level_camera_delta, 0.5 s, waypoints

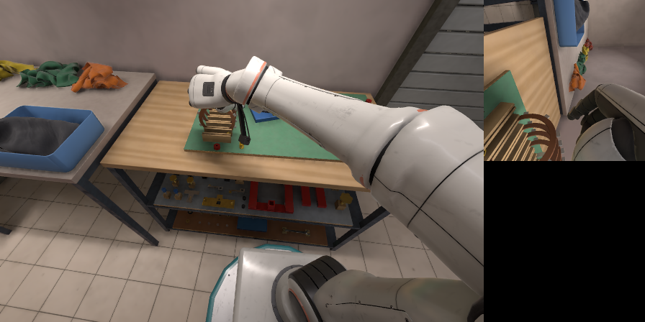R -84 379 547, 8 64 76, -99 -4 13, 99, tips 21 -16 175, 21 147 177, 9 62 106, -14 57 94, -30 55 84. Base. Head 5 52. Camera 1313, 0 78 62, 100 0 0

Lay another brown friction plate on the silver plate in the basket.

R491528492503494496499t500500500i500502500m500500500r500500500l500500500 B500500500
